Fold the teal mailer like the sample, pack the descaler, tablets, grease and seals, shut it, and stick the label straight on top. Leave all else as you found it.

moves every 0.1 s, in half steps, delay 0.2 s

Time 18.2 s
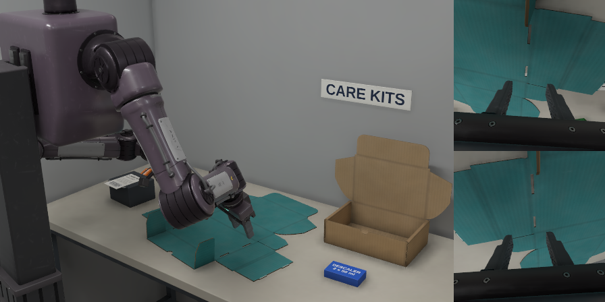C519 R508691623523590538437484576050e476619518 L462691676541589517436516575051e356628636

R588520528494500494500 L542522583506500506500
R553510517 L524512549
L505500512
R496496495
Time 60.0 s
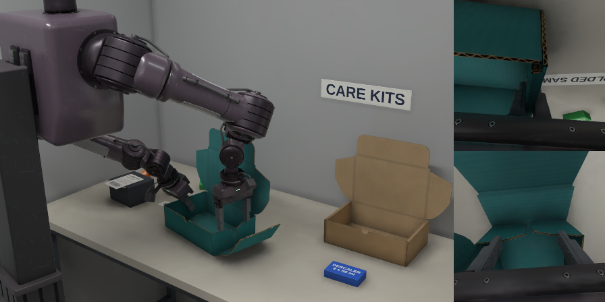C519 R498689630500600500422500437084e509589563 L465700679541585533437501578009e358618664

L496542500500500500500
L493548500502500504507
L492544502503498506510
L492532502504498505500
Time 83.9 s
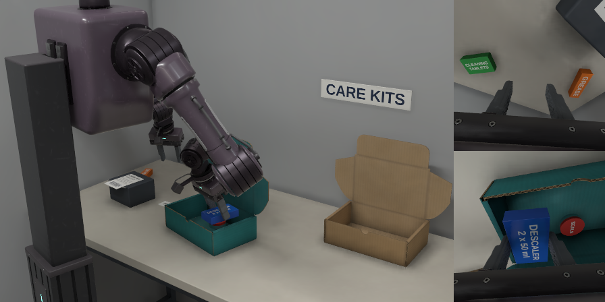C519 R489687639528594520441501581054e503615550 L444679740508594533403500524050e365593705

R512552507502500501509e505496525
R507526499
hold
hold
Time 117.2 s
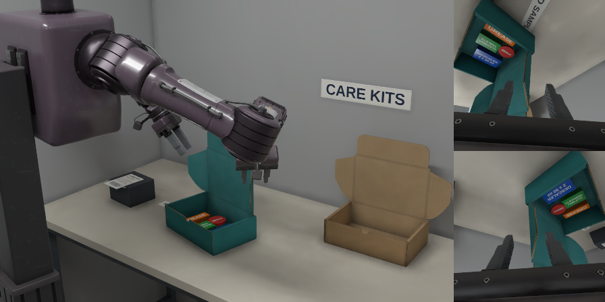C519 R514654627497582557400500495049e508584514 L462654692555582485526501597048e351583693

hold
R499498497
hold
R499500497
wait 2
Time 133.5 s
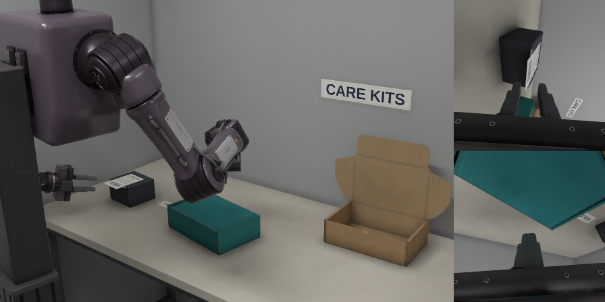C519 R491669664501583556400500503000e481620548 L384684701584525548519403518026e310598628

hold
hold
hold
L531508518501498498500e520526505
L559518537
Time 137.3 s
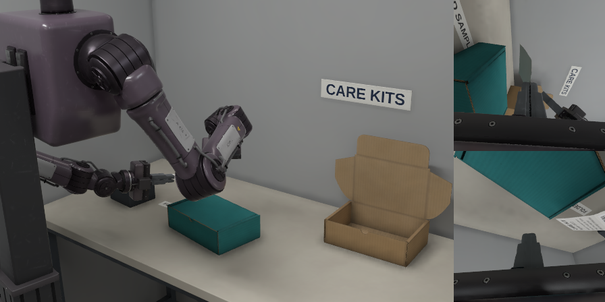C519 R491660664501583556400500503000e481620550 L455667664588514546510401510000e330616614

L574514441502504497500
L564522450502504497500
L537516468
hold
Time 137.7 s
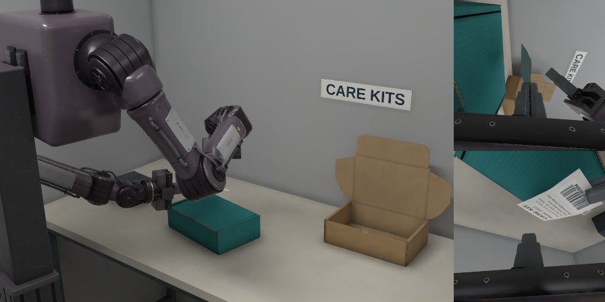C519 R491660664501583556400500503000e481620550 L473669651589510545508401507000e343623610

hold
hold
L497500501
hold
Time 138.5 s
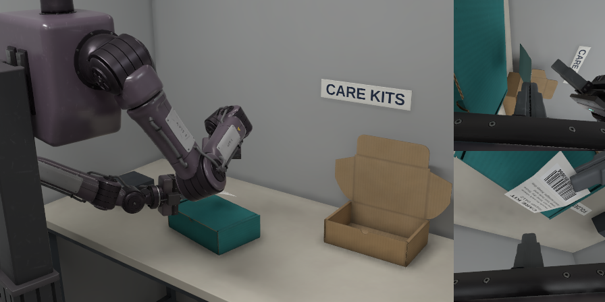C519 R491660664501583556400500503000e481620550 L476671649589510544508401507000e348624609

hold
L497508498
L496518500
L496528500
R495504497 L497534498
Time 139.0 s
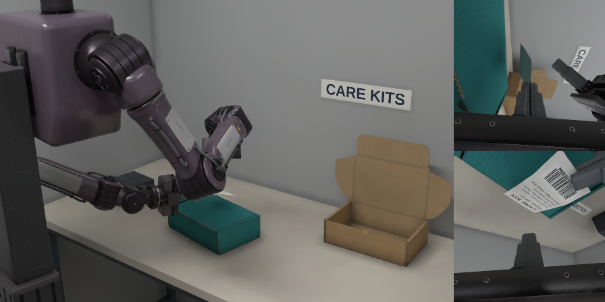C519 R491660664501583556400500503000e481620550 L476672649589510544508401507000e348624609

R484530488 L496532495499500502500
R472558477 L492528493498500503500
R468568472498498499500 L491526492495500504500
R470570473 L492524493494500506500
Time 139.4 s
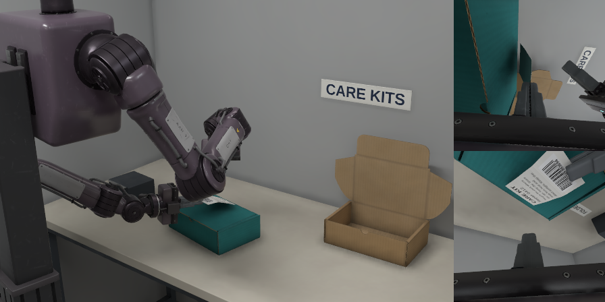C519 R490663664501583556400500503000e480620548 L475679649589511544508401507000e351625610

R477574480 L493520496496500507500
R485574486 L497514498
R492556493 L498508499499500502500
R495536497 L498502499499500502514
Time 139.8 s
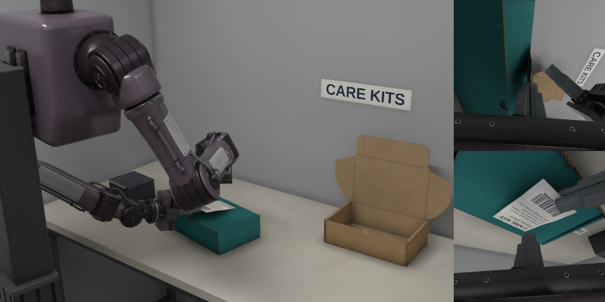C519 R484679658501583555400500502000e478622541 L474684647588516544512401510000e352625609

R498516499 L498494499500500500500
L498486499
hold
hold
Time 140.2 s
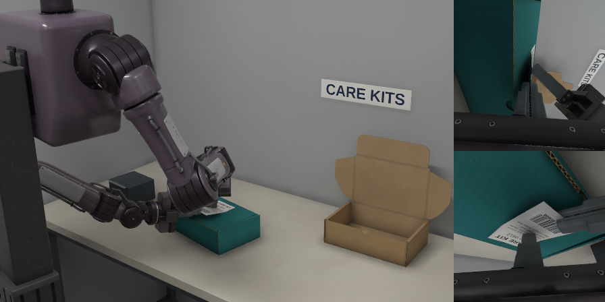C519 R483686658501583556400500502000e477622540 L474686647588518544514402512000e352625609

R499504502
L491498495
L473494487
L448490481e457480482
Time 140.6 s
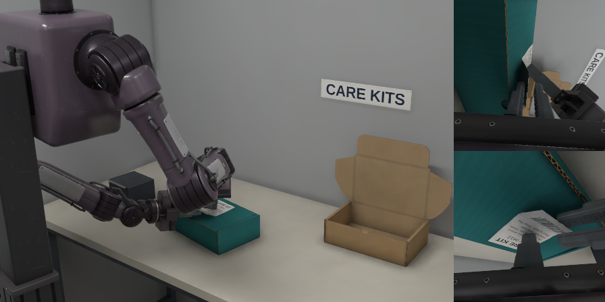C519 R483687657501583556400500502000e477622540 L474684647588517544513401511014e352625609

L422490503
R499502502 L415498526498500499500
R505494508 L445532526495500504500
R514484515 L483560513492500509500
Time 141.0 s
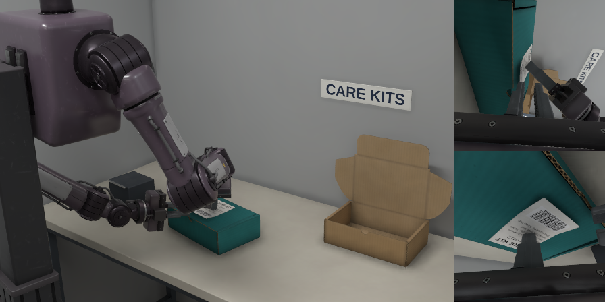C519 R483687657501583556400500502000e477622541 L463683645588517544513402511014e342621607

R536486530 L506544506493500508500
R548496537 L508516502
R530504527
R506512506 L498498499
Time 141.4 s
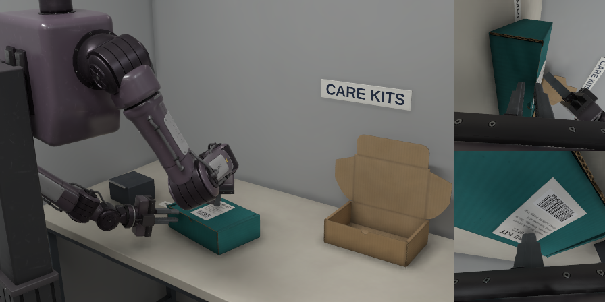C519 R487686661501583555400500502000e478622545 L457691650587523543518403515014e341621610

R483508485
R466506471
R459506464
R457506463
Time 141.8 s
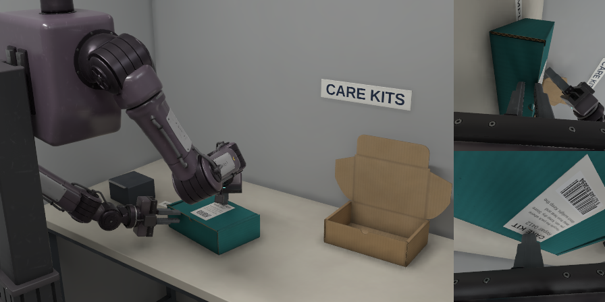C519 R491687664501583556400500502000e479621548 L457692650587523543518403516014e341622610

R457506463
R457506463
R457506463
R457506463e497500466
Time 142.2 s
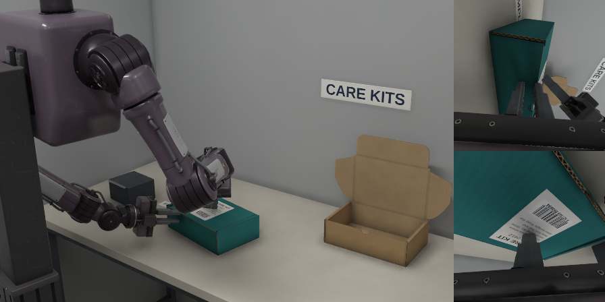C519 R483687657502583556400500502000e476623540 L457692650587523543518403516014e341622610

R457506463
R460504465
R472504477
hold
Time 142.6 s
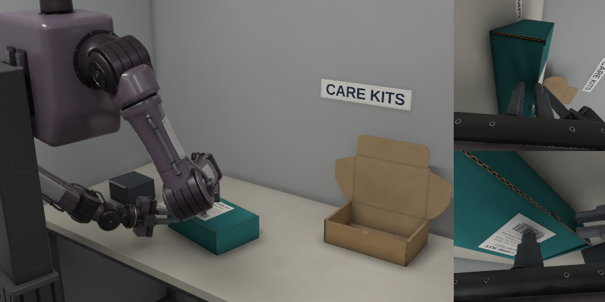C519 R475688650502583556400501503000e475623532 L457692650587523543518403516014e341622610

hold
hold
R496460486 L469476493
R500418472500500500540 L440450488500500500540
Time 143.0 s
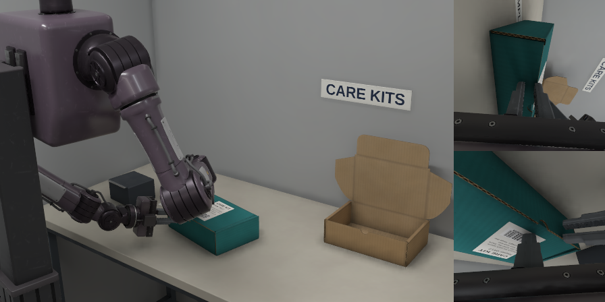C519 R472688647502583556400500502000e474623529 L457692650587523543518403516014e341622610

R506404455500500500540 L429436495500500500540
R505412436500500500540 L431428511500500500540
R511418430500500500540 L436426518501500498540
R511426434500500500540 L443432518501500498530
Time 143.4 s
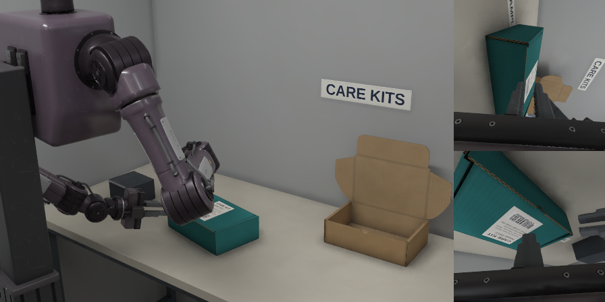C519 R472674641501583556400500502000e475621523 L447683649587524543519403516015e329615609

R507456460500500500540 L465458512e466464499
R504486486500500500537
hold
hold
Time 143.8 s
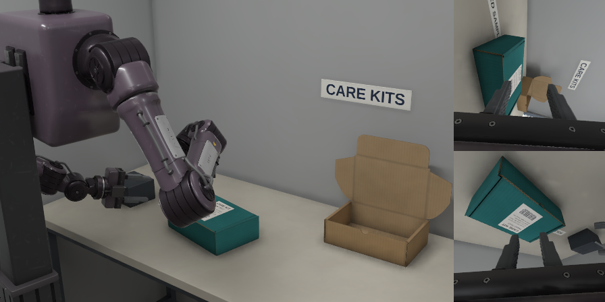C519 R474660628501583556400500502038e477616513 L435669652587524543519403516054e317604611

hold
R497498498
hold
hold
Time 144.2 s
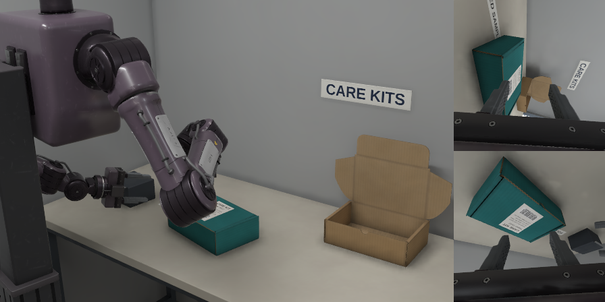C519 R474660628501583556400500502061e477616513 L436669652587523543518403516060e317604610

hold
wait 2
L497500501
L496500502
hold
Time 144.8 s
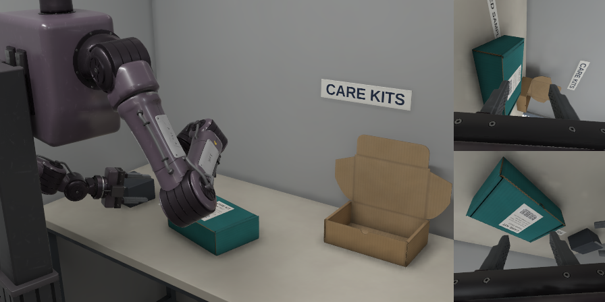C519 R474660628501583556400500502061e477616513 L436669652587523543518403516060e317604610

hold
hold
hold
hold
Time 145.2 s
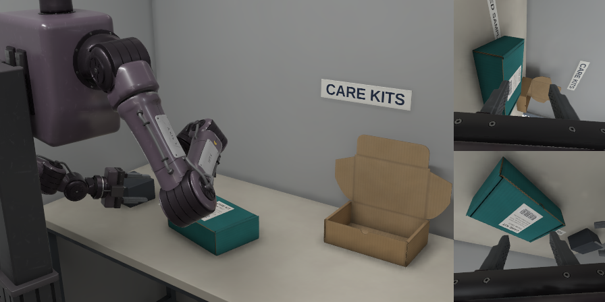C519 R474659628501583556400500502061e477616513 L435669653587523543518403516060e317604610

hold
hold
hold
hold
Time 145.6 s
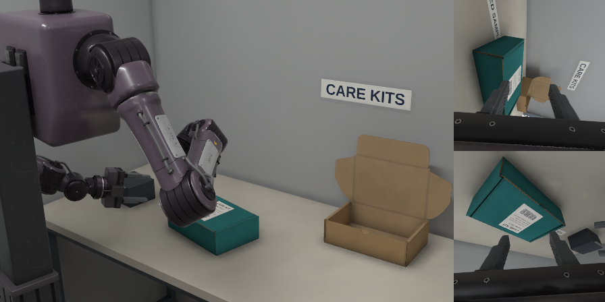C519 R474659628501583556400500502061e477616513 L435669653587523543518403515060e317604610

hold
hold
hold
hold
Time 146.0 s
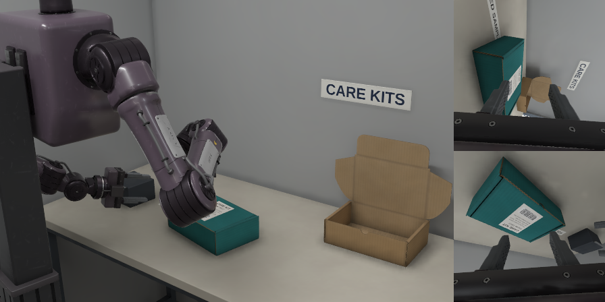C519 R474659628501583556400500502061e477616513 L435669653587523543518403515060e317604610

done
